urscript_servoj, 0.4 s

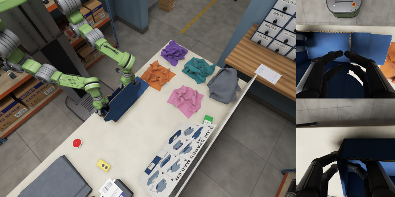R joints -20 -16 76 43 27 -116 -32, 532 -88 825, 21 -14 -97, 3 99 -14, 3, tips 19 -10 143, 18 9 142, -18 9 143, -18 -10 143. L joints -7 4 79 22 58 -135 -31, 558 112 894, -3 -12 -99, 1 99 -12, 2, tips 19 4 144, 18 -14 145, -18 -8 142, -18 11 144. Torso joints 661. Base. Camera 1013 -210 1806, -30 34 -89, 78 63 -2
servoj([-0.3493, -0.2742, 1.3261, 0.7538, 0.4691, -2.0277, -0.5586]) # right
rq_move(249) # right
set_thumb([0.019, -0.010, 0.143]) # right
set_index([0.018, 0.009, 0.142]) # right
set_middle([-0.018, 0.009, 0.143]) # right
set_ring([-0.018, -0.010, 0.143]) # right
servoj([-0.1145, 0.0713, 1.3838, 0.3906, 1.0063, -2.3565, -0.5488]) # left
rq_move(251) # left
set_thumb([0.019, 0.004, 0.144]) # left
set_index([0.018, -0.014, 0.145]) # left
set_middle([-0.018, -0.008, 0.142]) # left
set_ring([-0.018, 0.011, 0.144]) # left
set_torso([0.661])
set_base([0.000, 0.000, 0.0000])

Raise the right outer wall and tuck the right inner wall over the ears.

servoj([-0.3500, -0.2722, 1.3203, 0.7514, 0.4653, -2.0237, -0.5602]) # right
rq_move(255) # right
set_thumb([0.019, 0.008, 0.133]) # right
set_index([0.018, -0.014, 0.129]) # right
set_middle([-0.018, -0.018, 0.127]) # right
set_ring([-0.018, 0.019, 0.126]) # right
servoj([-0.0688, 0.1302, 1.3201, 0.3582, 1.2720, -2.1878, -0.6326]) # left
rq_move(235) # left
set_thumb([0.019, 0.013, 0.146]) # left
set_index([0.018, -0.013, 0.146]) # left
set_middle([-0.018, -0.012, 0.146]) # left
set_ring([-0.018, 0.013, 0.146]) # left
